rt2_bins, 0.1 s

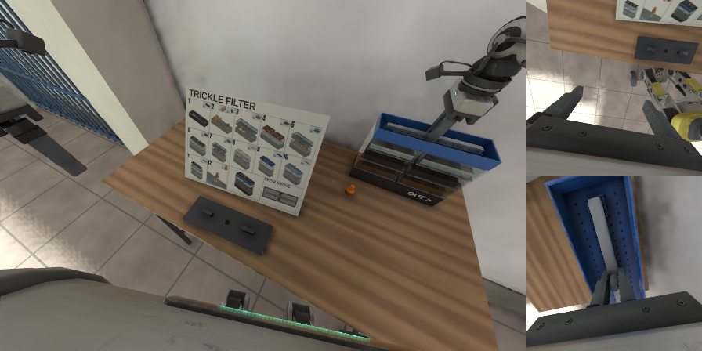R 560 -367 209, 0 0 -100, 95 -32 0, 15. L 260 390 302, 0 0 -100, -35 -94 0, 106. Base. Head 10 52. Camera 114 13 511, 61 11 -79, 17 -99 0

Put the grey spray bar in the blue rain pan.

0 128 128 126 128 128 128 255 128 128 128 128 128 128 10 128 128 128 128 128
